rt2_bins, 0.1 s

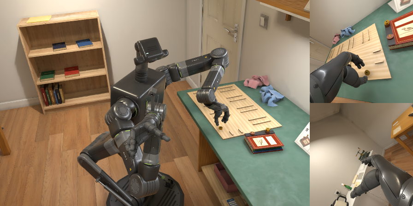R 381 -481 390, 78 -62 4, -62 -78 0, 96, tips 15 -12 123, 21 106 124, 4 106 125, -13 107 122, -28 104 102. L 419 184 59, 1 0 -100, -44 -90 -1, 32, tips 15 -23 124, 24 -70 125, 6 -71 125, -10 -40 66, -22 -39 59. Base. Camera 758 -1066 955, -44 74 -51, 88 48 -6

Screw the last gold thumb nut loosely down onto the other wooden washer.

0 128 128 128 128 128 128 0 128 128 128 128 128 128 128 128 128 128 128 128 128 128 128 127 128 128 128 127 130 169 128 128 128 128 128 128 128 128 128 128 128 128 128 128 128 128 128 128
